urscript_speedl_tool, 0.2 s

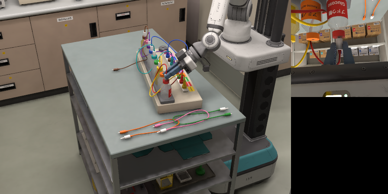R 70 751 1306, -80 57 -15, 19 0 -98, 14. Base. Camera 924, -1 55 84, 100 3 0

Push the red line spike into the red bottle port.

speedl(in_tool([0.022, 0.000, 0.015, 0.00, 0.00, 0.00]), a=5)
rq_move(255)
set_base([0.000, 0.000, 0.00])
